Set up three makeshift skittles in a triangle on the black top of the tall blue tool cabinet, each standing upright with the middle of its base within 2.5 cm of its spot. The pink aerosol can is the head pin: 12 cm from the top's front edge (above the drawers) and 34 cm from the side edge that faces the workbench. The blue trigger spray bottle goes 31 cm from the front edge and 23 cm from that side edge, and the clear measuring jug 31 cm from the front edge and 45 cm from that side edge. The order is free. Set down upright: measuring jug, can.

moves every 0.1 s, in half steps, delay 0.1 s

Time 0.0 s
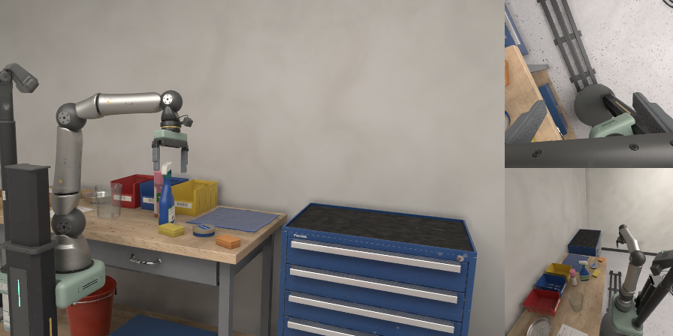C508 R431559606504597477440484421110e340518631

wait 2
R499500502501502498500
R500502504503506499500
R501502509503510497500
R502504512504514495500
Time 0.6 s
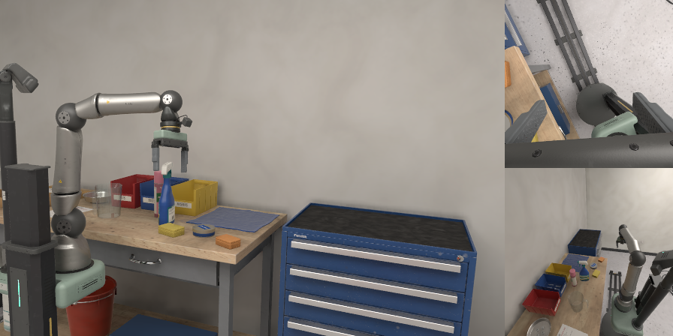C508 R431559607504598478437486424110e340518631

R500506515507516494500
R502508518507520494500
R503508520509524495500
R504508523509528493500
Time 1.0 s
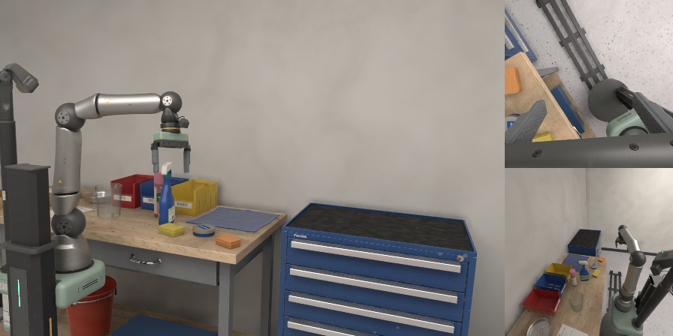C508 R431561612506598484423494436110e339518631

R503508525512532492500
R501508530514536493500
R502510533514540493500
R501510535516542493500
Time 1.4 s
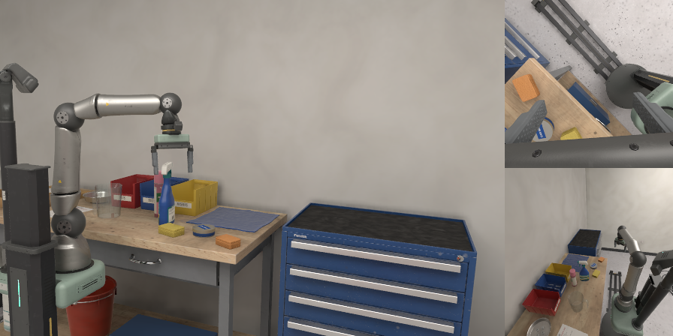C508 R432563619508599491408504461110e338518631

R500508537517546494500
R502508539519550495500
R500510543519552497500
R497510544520554499500
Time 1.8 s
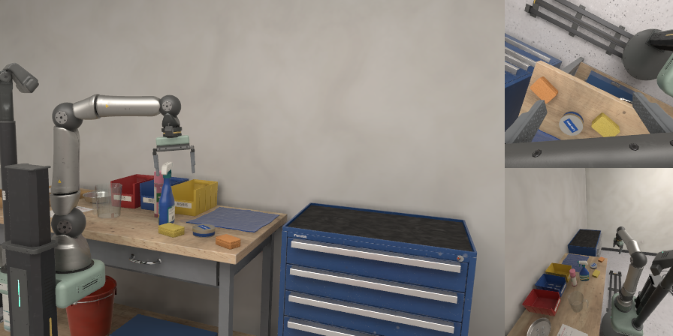C508 R432565626510599501401510494110e336518631

R499508547522556500500
R499508547523558503500
R496506548524560505500
R496506548526562506500
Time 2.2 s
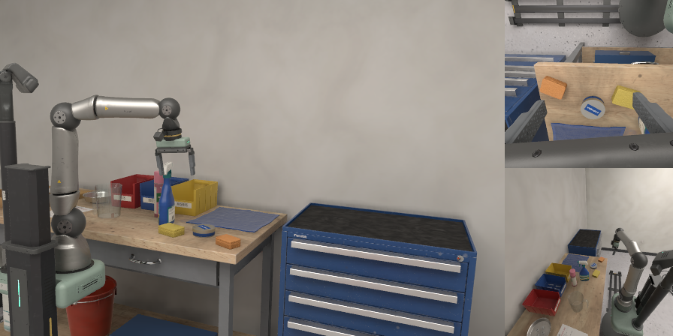C508 R431567638512598514411504545110e335518632

R495506550527564508500
R493504549525564512500
R493502551526564515500
R493502551528566517500
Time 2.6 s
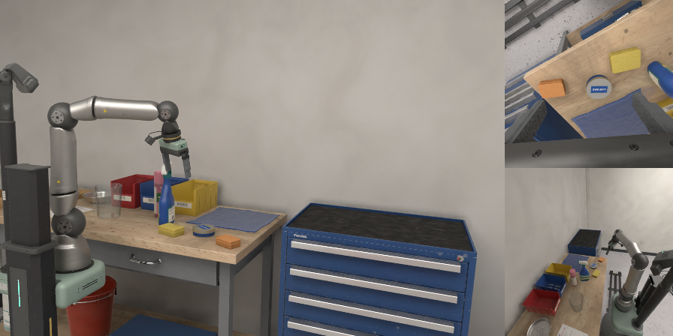C508 R430568650513595528443484581110e332518631

R492500548526566521500
R492500548527564524500
R492500548527562524500
R490498548526562527500
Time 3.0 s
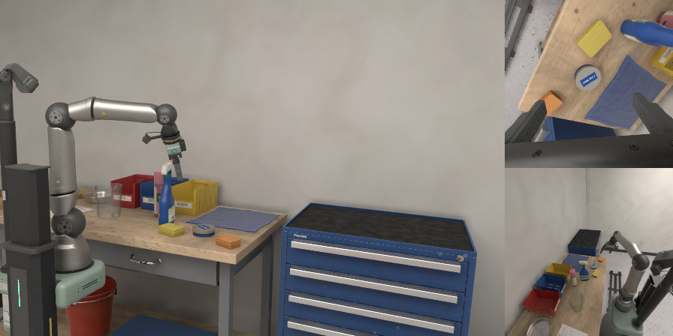C508 R428568659513591539486463592110e330518631

R489496545527560530500
R489496543527560530500
R489496543524558531500
R490496541523554533500
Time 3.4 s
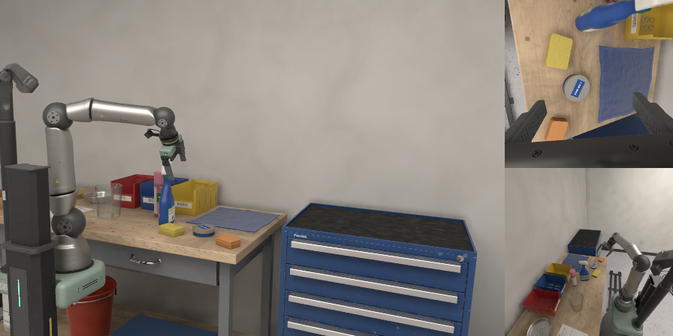C508 R426567669513585550536448578110e328518632

R490496537523552535500
R489494534523550535500
R489494534521546534500
R489496532519544533500
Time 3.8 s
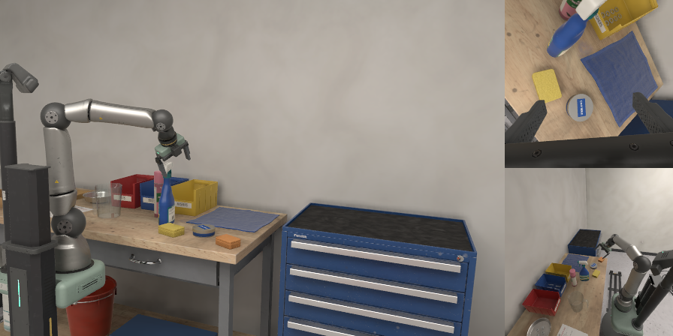C508 R423566678513579561578454543110e326518632

R490494530519542533500
R492494527517538533500
R492494525516534530500e497500492
R493494523515530527500
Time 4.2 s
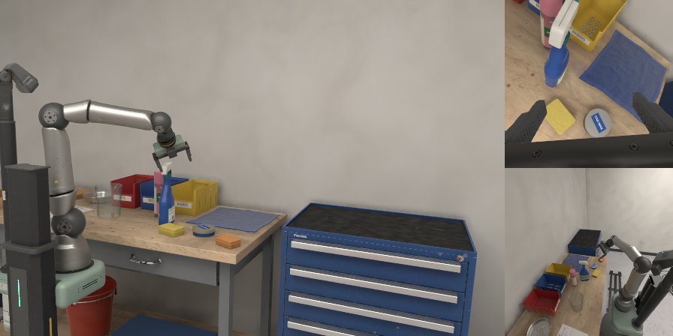C508 R422565683512574566594469516110e325518631

R492494520513528527500
R493498517511526526500
R494498515511522522500
R495496513510518519500
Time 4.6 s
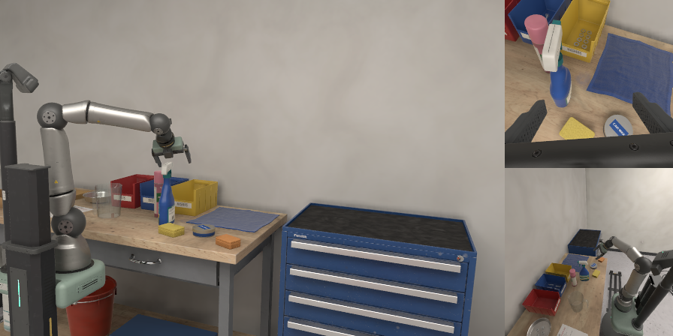C508 R420564688512569571599489493110e324518631

R496496511509516516500
R497498507506512513500
R497498507504508510500
R498498506504506506500
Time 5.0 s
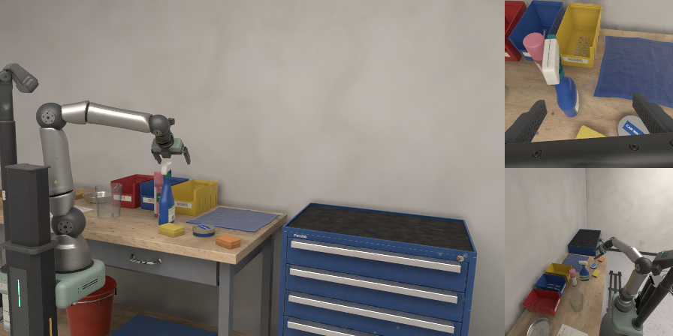C508 R419563689512567573599499485110e324518631

R499500502
hold
hold
hold
hold
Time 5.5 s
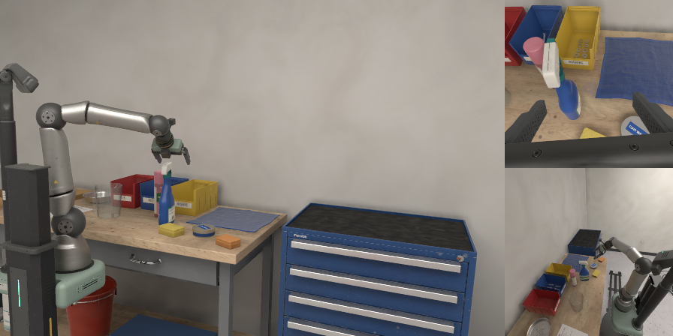C508 R419563689512567573599500484110e323518631

B500507500
B500521500
B500535500
B500541500
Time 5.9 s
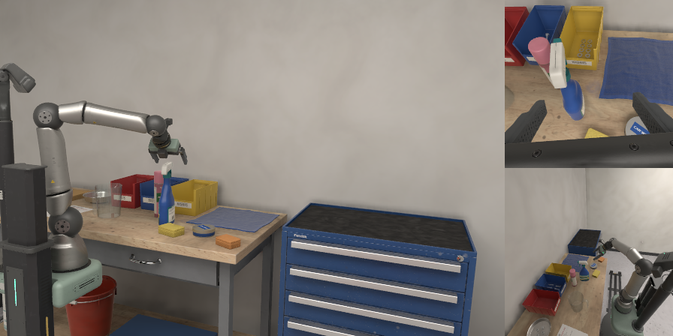C508 R412563692512567573599500484110e316518634

B500535500
B500519500
hold
R505502498499500502500
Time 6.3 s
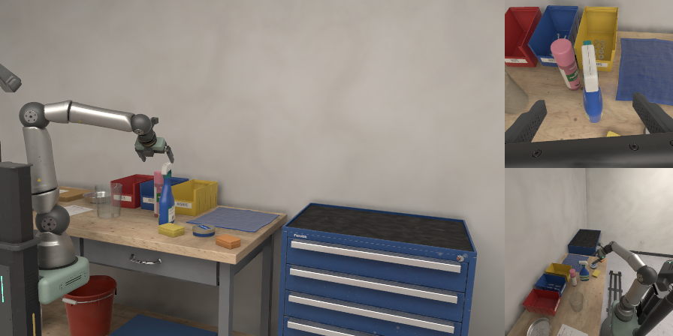C508 R403563696512567573599500484110e306518637

R500500500
hold
hold
R499502502500500500491
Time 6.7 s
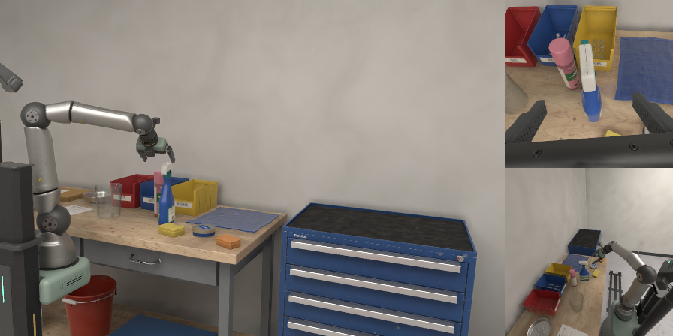C508 R403563696512567573599500484109e307518637

R501508509
R502516516500500500478
R504528527500498500500
R505534536500498500491
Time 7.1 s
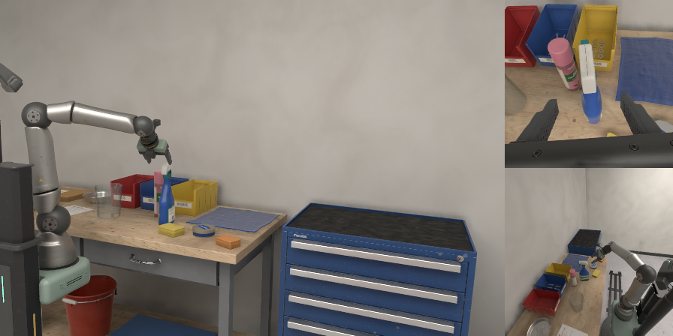C508 R403568701511567573599500485070e309518637

R506530533
R503520520
R501510509
hold
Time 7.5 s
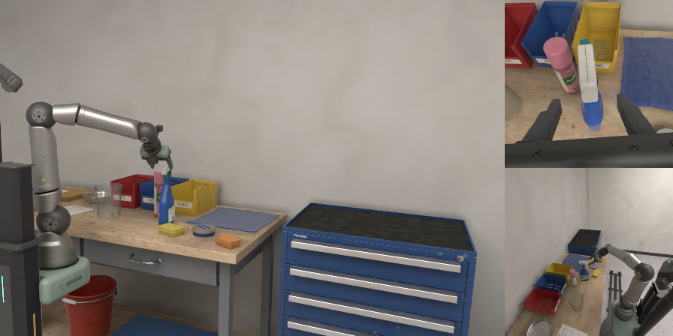C508 R404571705511567573599500485070e311518638

hold
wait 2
R501508509500498500500
R503518520
R507532537
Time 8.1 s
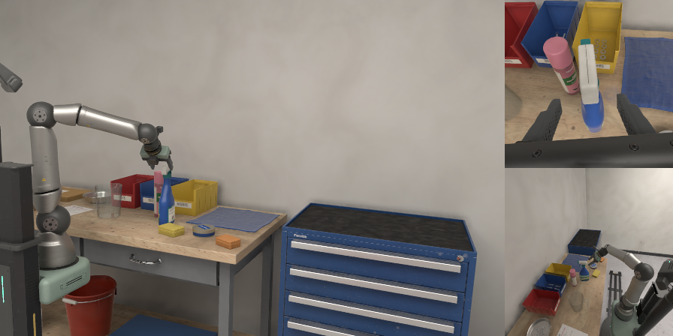C508 R404573707511567573599500485070e313518639

R507542548
R508546550
R506542545
R506532535
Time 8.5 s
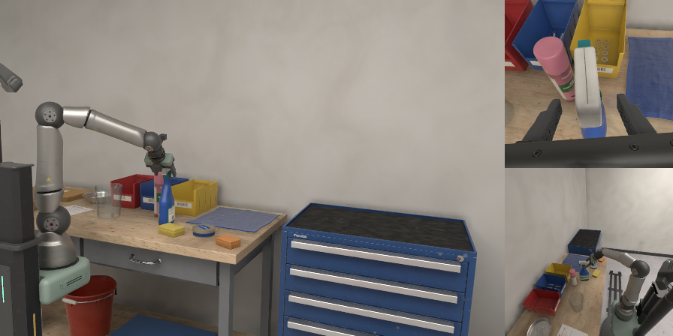C508 R406583717511567573599500486070e320518641

R504520523
R501508509
R499504502
R500500500
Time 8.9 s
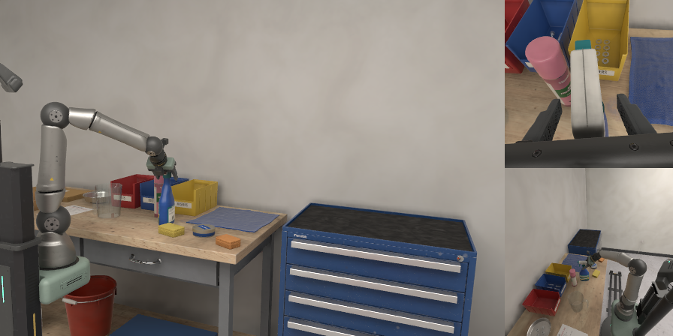C508 R406586720511567573599500485070e322518642

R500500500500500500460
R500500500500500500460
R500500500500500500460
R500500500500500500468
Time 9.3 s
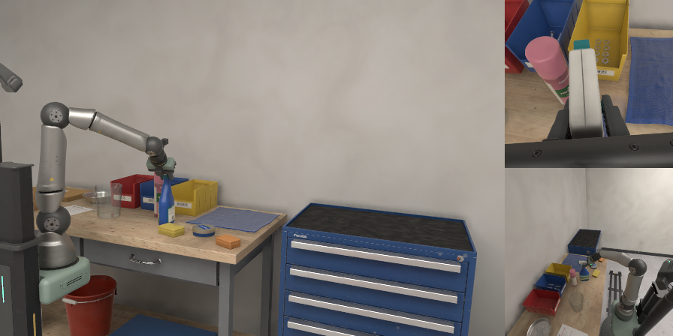C508 R406586720511567573599500485033e322518642

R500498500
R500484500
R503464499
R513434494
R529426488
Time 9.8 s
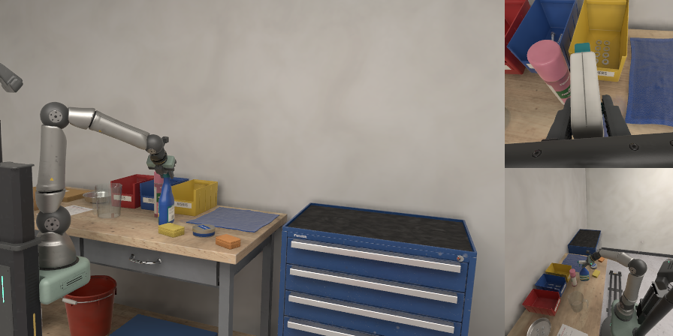C508 R407578720511567573599500485034e321518641

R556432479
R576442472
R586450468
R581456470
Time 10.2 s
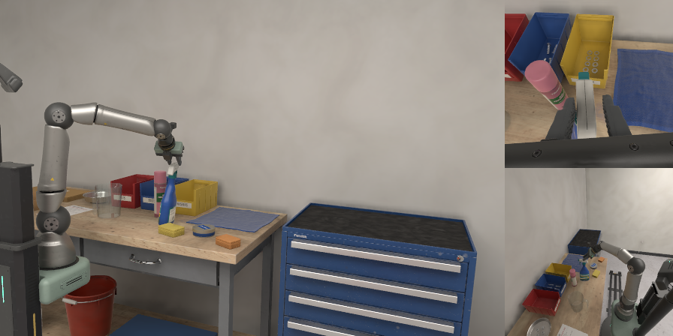C508 R422564714510567573599500486034e330519643

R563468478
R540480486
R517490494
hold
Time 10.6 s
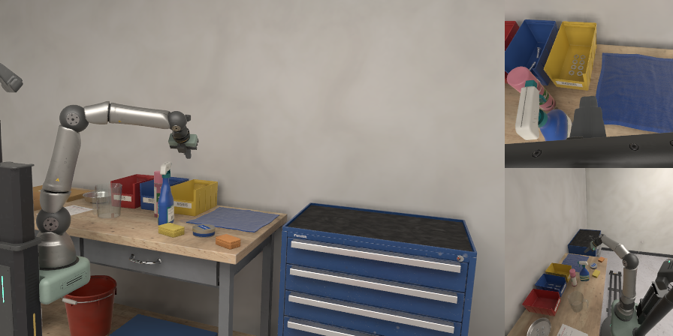C508 R432559710511567573599500486000e338520645

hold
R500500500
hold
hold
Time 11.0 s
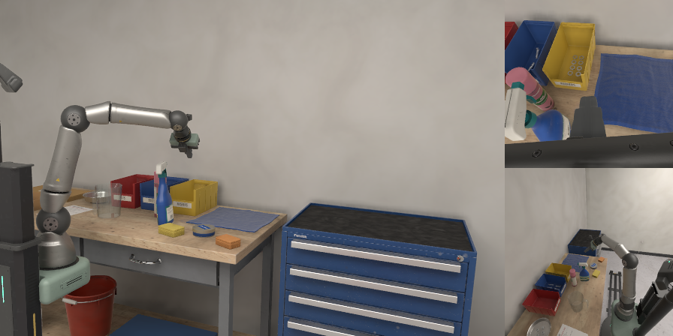C508 R432559710511567573599500485000e338520645

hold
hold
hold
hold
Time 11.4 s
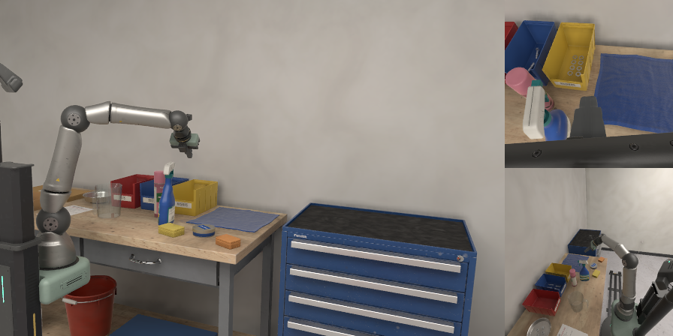C508 R432559710511567573599500485000e338520645

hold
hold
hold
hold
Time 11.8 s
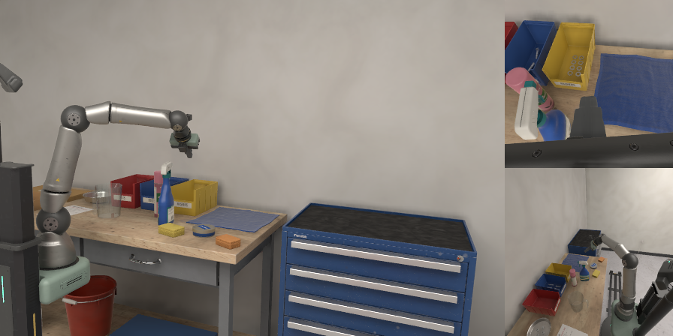C508 R432559710511567573599500485000e338520645

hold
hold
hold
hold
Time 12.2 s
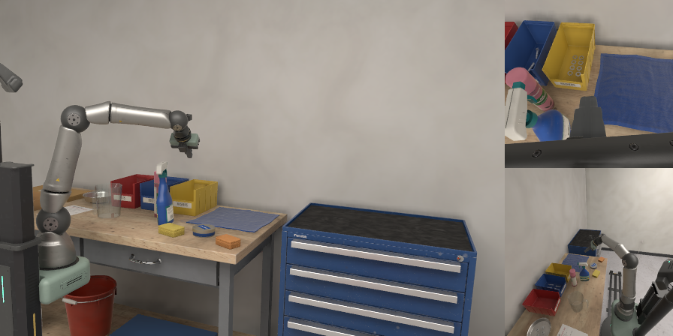C508 R432559710511567573599500485000e338520645

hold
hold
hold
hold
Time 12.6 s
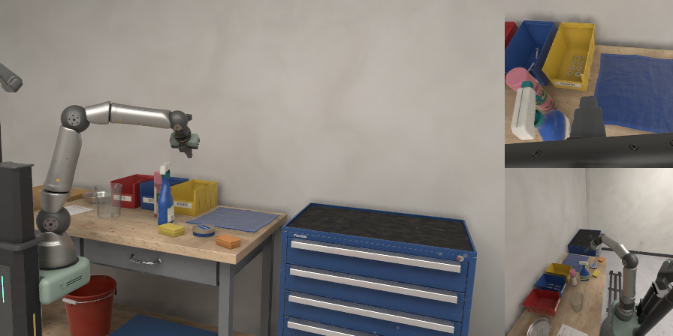C508 R432559710511567573599500485000e338520645

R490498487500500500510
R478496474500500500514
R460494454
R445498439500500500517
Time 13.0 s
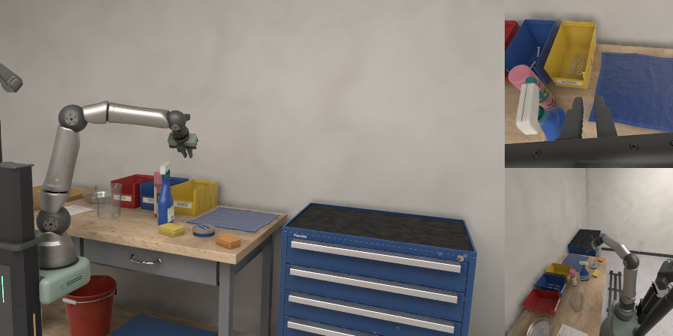C508 R429559706511567573599500485014e332519643

R431502436
R425510444499500502518
R430522470499502502500
R439532497498502499516
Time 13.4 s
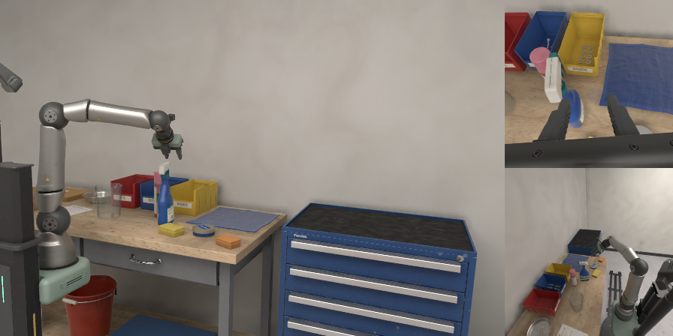C508 R414560694511567573599500485049e316518638

R453542531
R467548551500500500505
R481540548
R489524532
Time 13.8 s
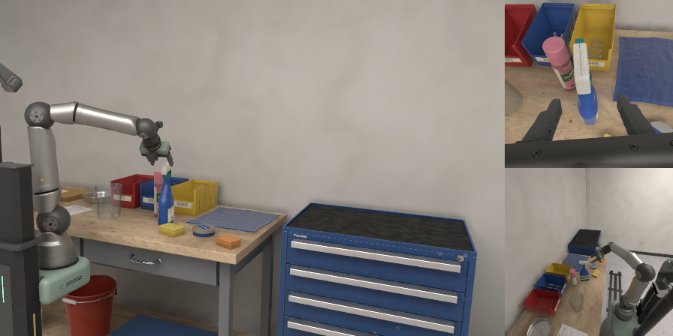C508 R404569701512567573599500484070e310518637

R496510516
hold
hold
hold
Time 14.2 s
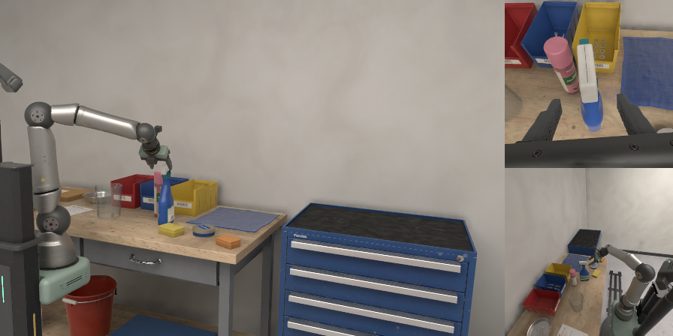C508 R403571704512567573599500484070e310518638

hold
hold
hold
hold
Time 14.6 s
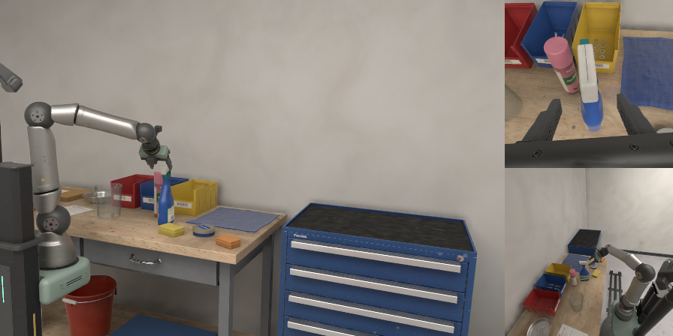C508 R403571704512567573599500484070e310518638

hold
hold
R503508510
R503518520
R505532536499498502500
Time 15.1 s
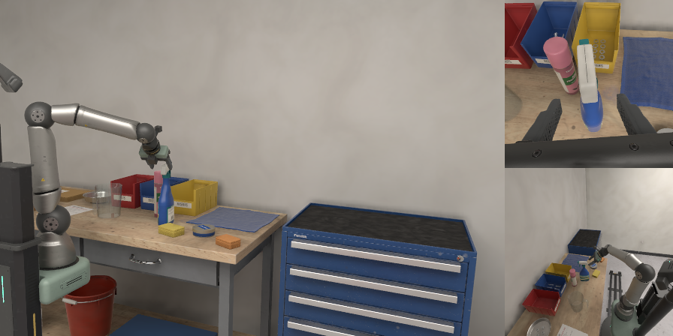C508 R404573706512567573599500484070e311518638

R507542548
R510546551500498500500
R508542546
R506532535
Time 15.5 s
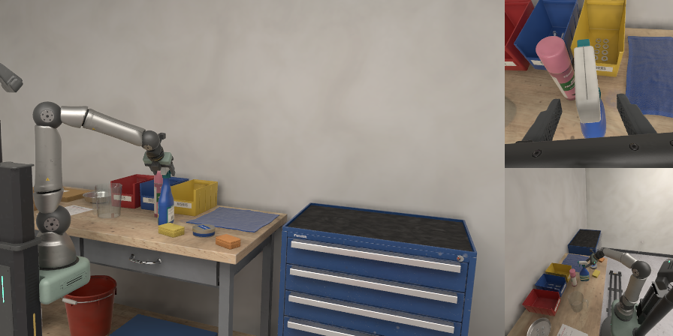C508 R405582716511567573599500485070e319518641

R502522522
R500510511
hold
hold
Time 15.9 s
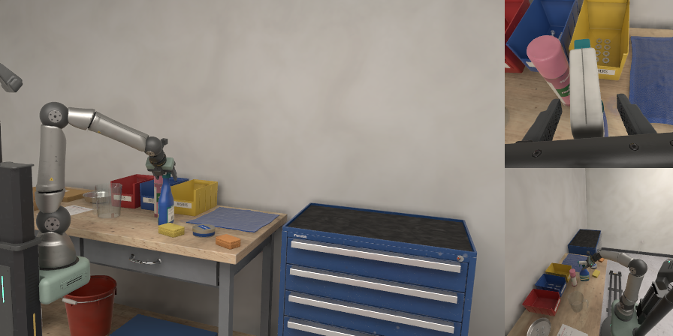C508 R406586720511567573599500485070e321518642

R500500500500500500460
R500500500500500500460
R500500500500500500460
R500500500500500500464
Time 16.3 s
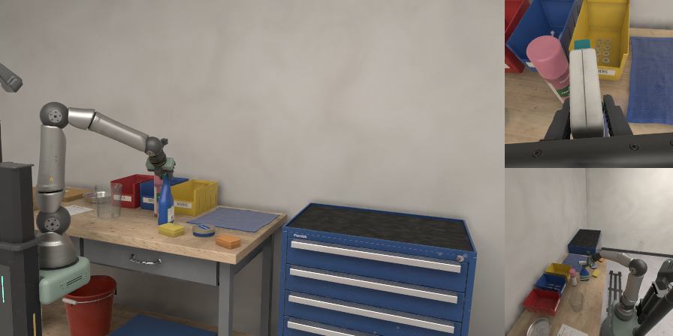C508 R406586720511567573599500485032e321518642

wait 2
R500498500
R500484500
R503464499
R513436494
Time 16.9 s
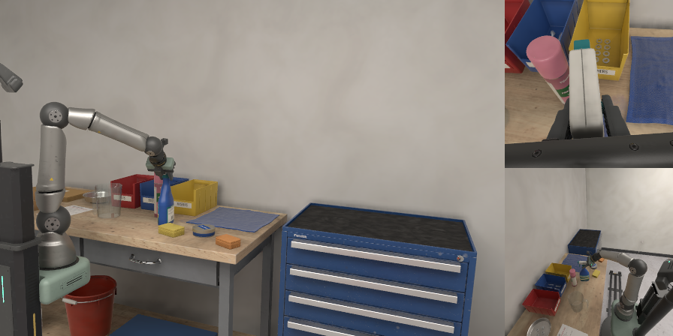C508 R406583720510568573599501486033e321518641

R529416486
R555420476
R576436472
R587448470
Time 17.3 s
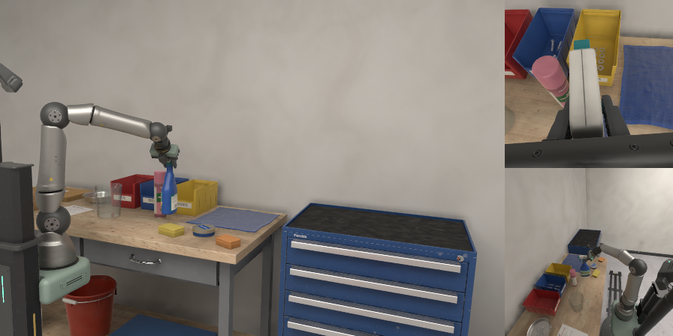C508 R417567716510568573599501485033e326518642

R581452470
R562462475
R538476485
R518486492
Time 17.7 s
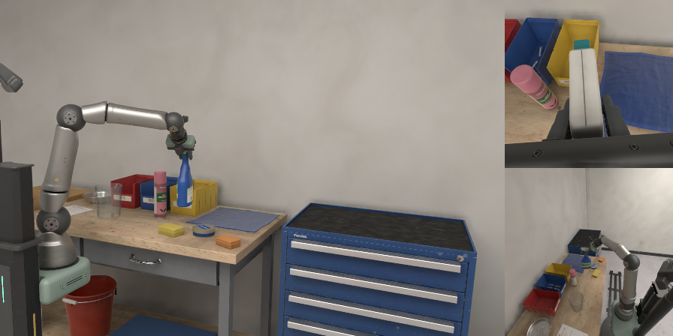C508 R430560711510568573599500486033e337520645

hold
hold
hold
hold
hold
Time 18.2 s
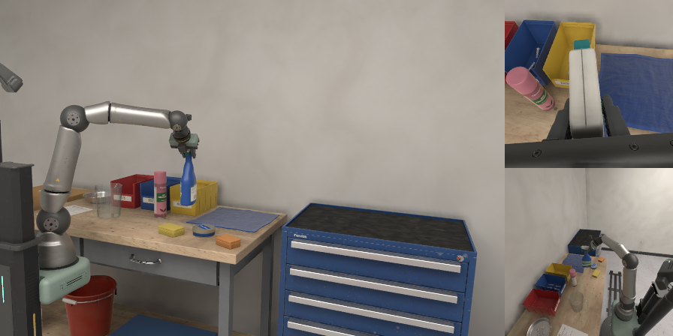C508 R432559710511567573599500485033e338520645

B500499500
B500494500
B500488500
B500481500
B500475500
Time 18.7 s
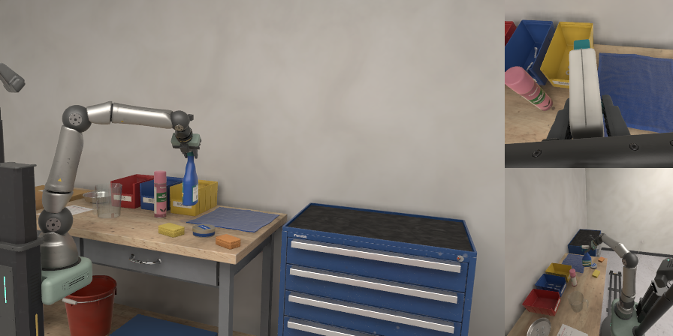C508 R437559708511567573599500485033e342520643

B500469500
B500464500
B500459500
B500453500
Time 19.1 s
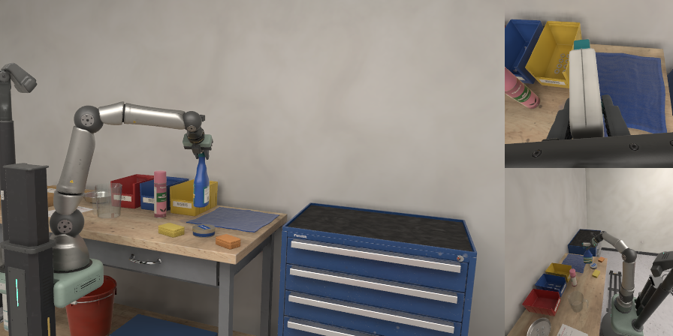C508 R453559702511567573599500485033e357520637

B500448499
B500444499
B500441500
B500438500
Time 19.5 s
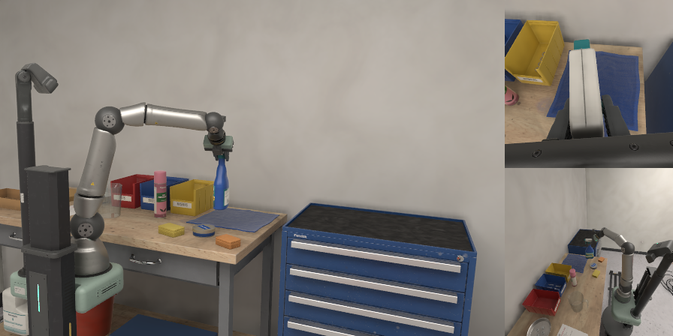C508 R474559694511567573599500485033e380520628

B500435500
B500432500
B500430500
B500429500
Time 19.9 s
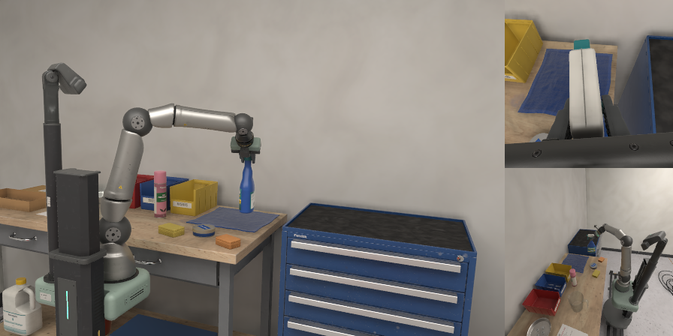C508 R502559683511567573599500485033e408520618

B500429499
B500429499
B500429500
B500430500
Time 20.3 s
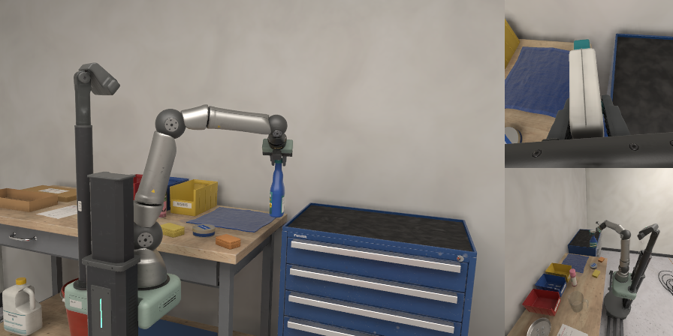C508 R531559671511567573599500485033e437520606

B500431500
B500434500
B500436500
B500439500
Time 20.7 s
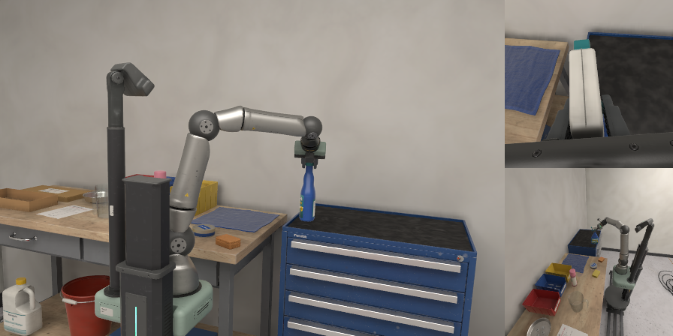C508 R562559659511567573599500485033e465520595

B500443500
B500447499
B500452499
B500457500
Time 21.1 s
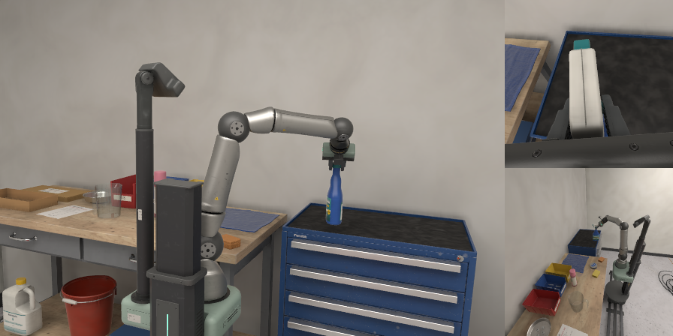C508 R582559652511567573599500485033e487520587

B500462500
B500467500
B500472500
B500479500
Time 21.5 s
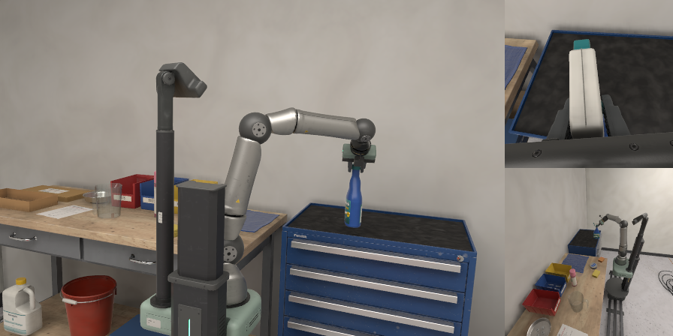C508 R597559646511567573599500485033e502520581

B500485500
B500491500
hold
R498496499
